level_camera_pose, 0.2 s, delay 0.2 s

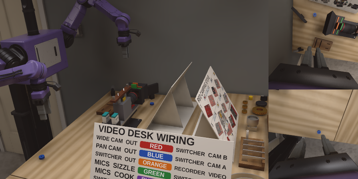R -444 538 1114, 2 100 0, -4 0 -100, 51. L -83 432 1630, 0 100 0, -37 0 -93, 15. Base. Camera 755, -3 37 93, 100 8 0
R389634529502600500496500400051 L479608658500600500463500407015 B500500500

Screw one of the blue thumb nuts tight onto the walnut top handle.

R376656521500600499478499403051
